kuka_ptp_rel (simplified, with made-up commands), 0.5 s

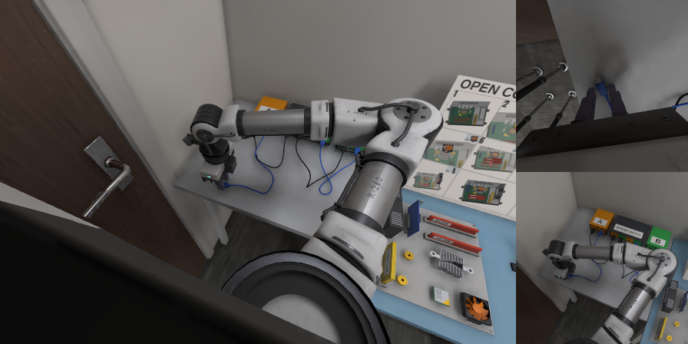R joints 21 96 -97 126 -90 81 -171, 535 257 23, 1 0 -100, 100 10 1, 24. Torso joints 555. Camera 238 27 574, 54 22 -81, 37 -93 0

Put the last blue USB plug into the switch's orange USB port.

PTP_REL {A1 0.03, A2 -0.99, A3 -0.72, A4 0.09, A5 -1.24, A6 -0.05, A7 0.18}
GRIP(0.3)
SET_torso({t1 -1.6})
